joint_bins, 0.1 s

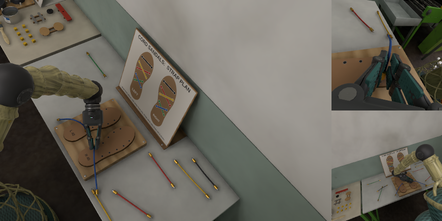R joints 139 -11 23 104 -35 -87 164, 601 -114 78, -38 -73 -58, -89 46 0, 10. Torso joints 519. Base. Camera 456 -715 1206, 37 43 -82, 83 -55 8

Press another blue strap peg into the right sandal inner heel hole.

128 128 128 128 128 128 128 0 128 128 128 128
